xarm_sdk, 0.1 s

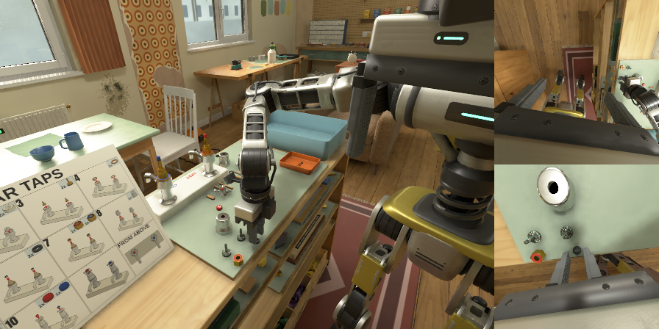R 349 -300 40, 0 0 -100, -93 -36 0, 26. L 404 -1 390, 0 0 -100, 0 -100 0, 110. Base. Camera 649 60 513, -53 -68 -50, -78 63 -4
right.set_servo_cartesian([348.7, -299.8, 39.8, 180.0, -0.2, -69.1])
right.set_gripper_position(198)
left.set_servo_cartesian([403.9, -0.9, 389.9, 180.0, -0.1, 0.1])
left.set_gripper_position(850)
base.move(0.0, 0.0, 0.0)

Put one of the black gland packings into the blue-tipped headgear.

right.set_servo_cartesian([347.8, -300.3, 28.8, 180.0, -0.2, -69.1])
base.move(0.1, 0.0, 0.0)
